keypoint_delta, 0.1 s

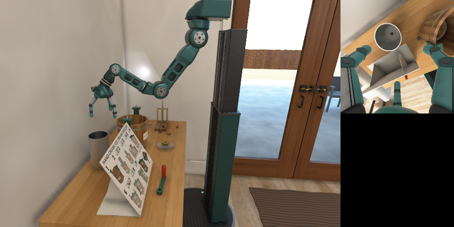R -352 379 1069, 0 100 0, 91 0 42, 129, tips 0 -73 153, 63 36 152, -63 36 152. Base. Camera 710, 0 33 94, 100 -1 0

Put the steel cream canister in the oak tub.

R488517499498501495501501510t500499500i500500500m500500500 B500500500
